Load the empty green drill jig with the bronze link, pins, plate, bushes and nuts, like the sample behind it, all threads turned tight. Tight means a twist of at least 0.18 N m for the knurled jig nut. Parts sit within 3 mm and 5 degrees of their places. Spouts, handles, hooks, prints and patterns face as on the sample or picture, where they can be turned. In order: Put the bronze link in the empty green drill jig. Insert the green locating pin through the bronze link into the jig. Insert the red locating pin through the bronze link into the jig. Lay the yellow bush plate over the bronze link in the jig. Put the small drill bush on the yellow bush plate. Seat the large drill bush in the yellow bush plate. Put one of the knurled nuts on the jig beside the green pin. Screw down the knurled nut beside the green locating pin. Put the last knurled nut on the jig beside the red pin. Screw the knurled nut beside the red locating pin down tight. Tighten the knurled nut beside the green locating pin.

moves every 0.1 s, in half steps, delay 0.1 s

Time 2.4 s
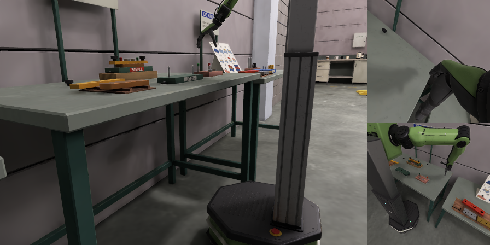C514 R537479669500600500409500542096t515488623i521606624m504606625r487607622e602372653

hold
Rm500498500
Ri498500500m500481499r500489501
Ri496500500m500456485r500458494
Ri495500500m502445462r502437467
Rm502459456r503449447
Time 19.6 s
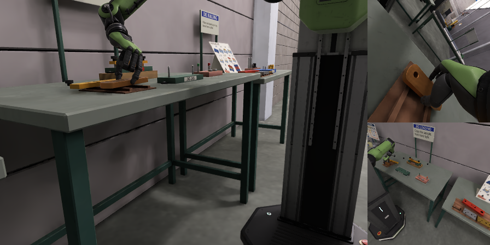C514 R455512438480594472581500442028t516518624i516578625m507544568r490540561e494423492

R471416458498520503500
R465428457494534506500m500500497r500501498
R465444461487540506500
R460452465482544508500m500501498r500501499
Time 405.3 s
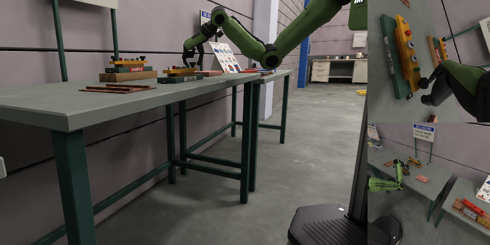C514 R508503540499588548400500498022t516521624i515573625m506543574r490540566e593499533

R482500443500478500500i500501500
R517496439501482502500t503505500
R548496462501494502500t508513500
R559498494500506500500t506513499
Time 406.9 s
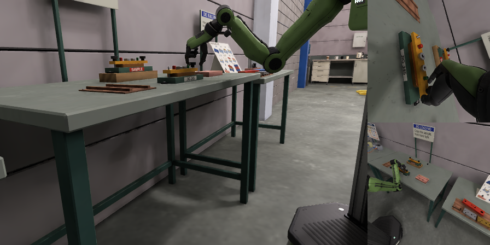C514 R513503532495588548400500490022t517523624i516577625m506544574r490540566e596502530

R483502559499518498500i499496500
R455504541i499487499
R445500504500492500500
R451498466500482500500i500499500
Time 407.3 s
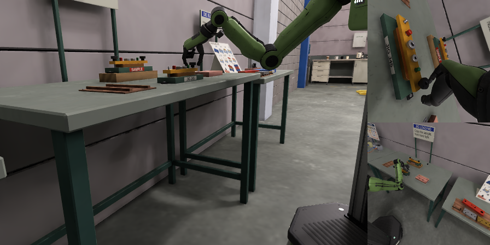C514 R508504540500588548400501498022t515521624i515573625m506543574r490540566e593499533

R482498443501478502500
R517498439501482502500
R548496462501494502500t508513500
R559498494500508500500t506513499
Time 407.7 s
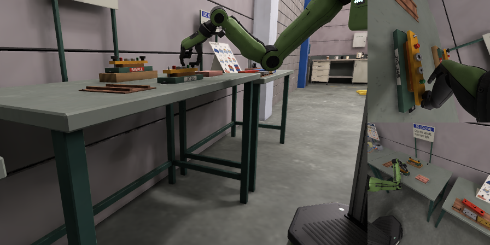C514 R507503530493588548401500484027t513516625i515573625m506543574r490540566e591500527

R546502533500518500500t502503500
R520502559500524500500t499499500
R483502559499518498500
R456502543i499487499
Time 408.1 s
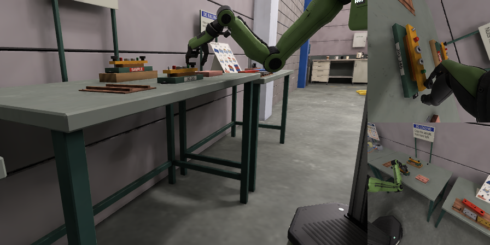C514 R513503536498587548400500496026t516522624i515582626m506544574r490540566e596501532

R443498505500492500500
R451500466500482500500i500499500
R482500443500478500500
R517498439501482502500
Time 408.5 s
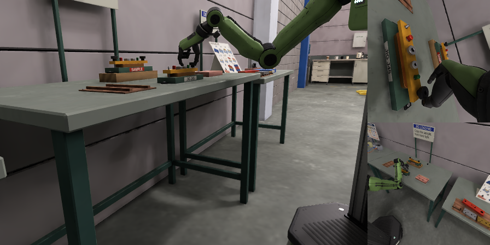C514 R503504536496588548400501490030t509513624i515572625m506543574r490540566e590498530

R548496462501494502500t509513500
R559498494500508500500t507514499
R546500533500518500500t502504500
R520502559500524500500t499499500
